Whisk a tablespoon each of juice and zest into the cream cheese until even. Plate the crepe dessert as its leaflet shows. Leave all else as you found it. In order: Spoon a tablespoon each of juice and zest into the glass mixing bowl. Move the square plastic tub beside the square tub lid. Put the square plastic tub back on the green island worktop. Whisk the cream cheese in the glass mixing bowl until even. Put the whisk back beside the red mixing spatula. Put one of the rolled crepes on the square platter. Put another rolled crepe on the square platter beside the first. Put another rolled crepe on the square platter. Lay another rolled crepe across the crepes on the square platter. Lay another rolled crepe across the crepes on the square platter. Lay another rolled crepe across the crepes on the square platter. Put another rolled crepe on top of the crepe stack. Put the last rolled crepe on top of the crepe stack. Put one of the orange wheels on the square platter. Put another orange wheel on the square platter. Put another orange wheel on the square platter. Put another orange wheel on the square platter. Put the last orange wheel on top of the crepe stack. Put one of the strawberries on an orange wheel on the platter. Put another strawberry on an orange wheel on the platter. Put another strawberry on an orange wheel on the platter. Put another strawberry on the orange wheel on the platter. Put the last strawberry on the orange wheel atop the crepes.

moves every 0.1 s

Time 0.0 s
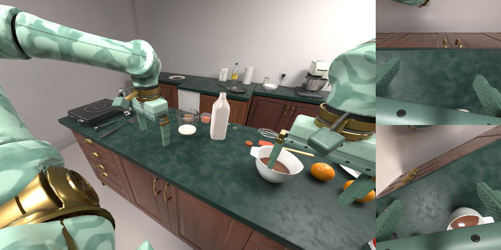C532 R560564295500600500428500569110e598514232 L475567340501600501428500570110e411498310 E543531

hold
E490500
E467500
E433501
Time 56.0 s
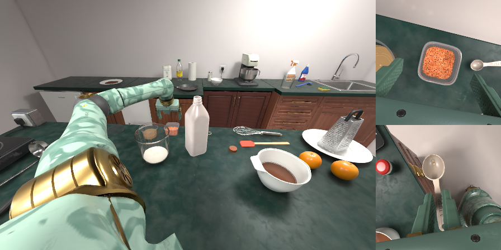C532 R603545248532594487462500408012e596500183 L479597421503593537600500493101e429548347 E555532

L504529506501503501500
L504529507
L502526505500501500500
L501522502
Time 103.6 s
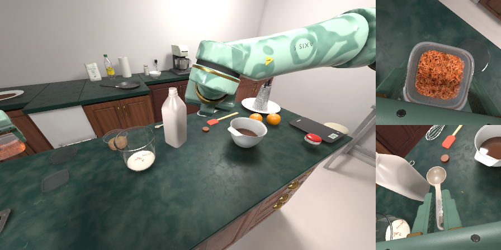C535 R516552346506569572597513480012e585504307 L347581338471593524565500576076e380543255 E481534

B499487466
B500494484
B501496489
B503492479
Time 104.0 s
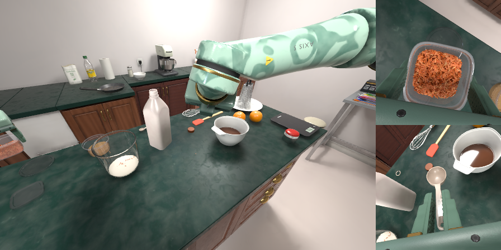C535 R516551346506569572597513480012e585504308 L347581338471593524565500576076e380543256 E481534

B505485460
B507480445
B508476435
B509474432
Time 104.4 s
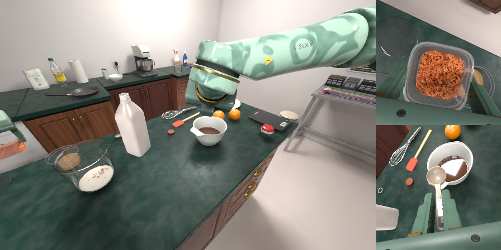C535 R516552346506569572597513479012e585504307 L347581338472593524565500576076e380543255 E481534

B509474432
B507477438
B506481448
B505487463
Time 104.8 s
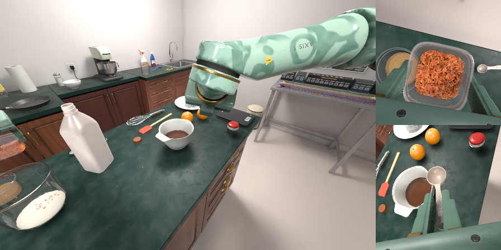C535 R516552346506569572597513480012e584504307 L347581338471593524565500576076e380543255 E481534

B503493482
hold
hold
hold
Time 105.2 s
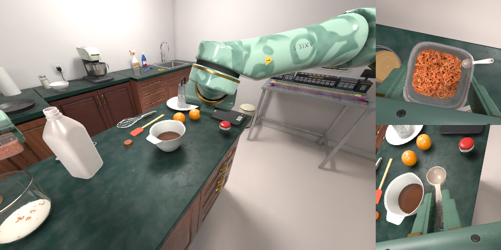C535 R516551346506569572597513480012e585504307 L347581338472593524565500576076e380543255 E481534

hold
hold
hold
L500499499
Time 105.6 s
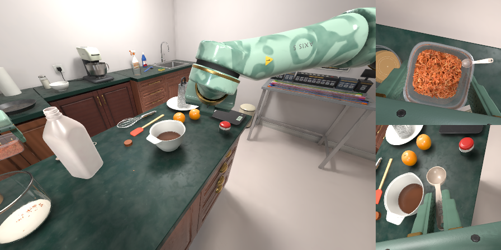C535 R516551346506569572597513479012e585504307 L347581338472593524565500576076e380543255 E481534

hold
hold
hold
hold
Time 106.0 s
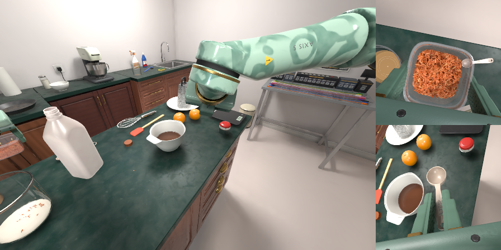C535 R516551346506569572597513479012e585504307 L347581338472593524565500576076e380543255 E481534

hold
hold
hold
hold
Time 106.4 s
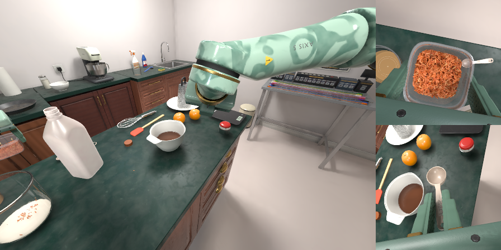C535 R516551346506569572597513479012e585504307 L347581338472593524565500576076e380543255 E481534

hold
hold
hold
L496511496
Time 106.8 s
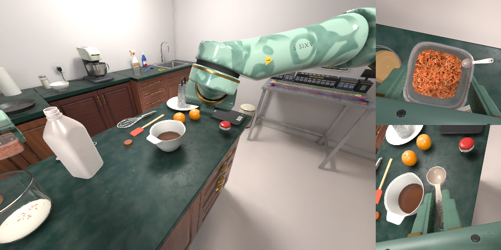C535 R516551346506569572597513479012e585504307 L347581338472593524565500576076e380543255 E481534

L493524493
L494532493500499500500
L498530497
L501519499
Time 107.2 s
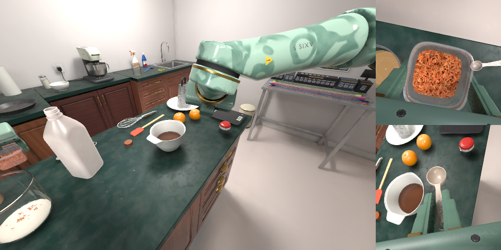C535 R516551346506569572597513479012e585504307 L345593336471593524564500577076e378548253 E481534

hold
hold
L500499499
hold
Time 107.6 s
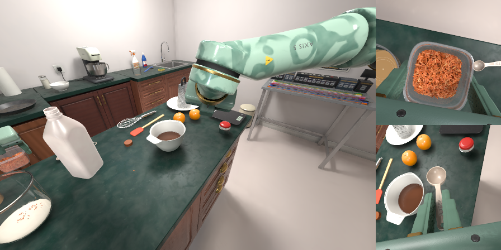C535 R516551346506569572597513479012e585504307 L345594336471593524564500577076e378549253 E481534

hold
hold
hold
hold
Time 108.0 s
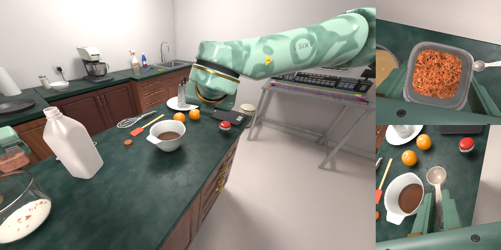C535 R516551346506569572597513479012e585504307 L345594336471593524564500577076e378549253 E481534

hold
hold
hold
hold
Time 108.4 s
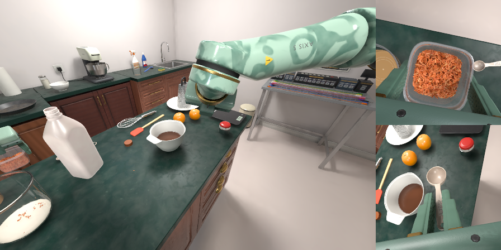C535 R516551346506569572597513479012e585504307 L345594336471593524564500577076e378549253 E481534

hold
hold
hold
hold
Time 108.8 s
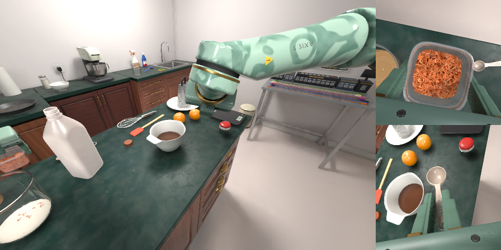C535 R516551346506569572597513479012e585504307 L345594336471593524564500577076e378549253 E481534

hold
hold
hold
L500511503
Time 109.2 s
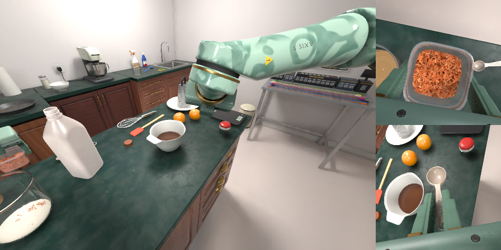C535 R516551346506569572597513479012e585504307 L345594336471593524564500577076e378549253 E481534

L499523507
L499533510
L499534511500501500500
L500531507
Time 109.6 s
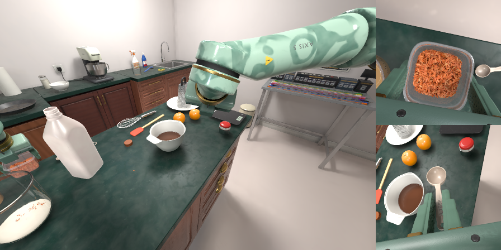C535 R516551346506569572597513479012e585504307 L345606340472593524564500576076e383554258 E481534

L500524502
L500518500
L501513499
hold
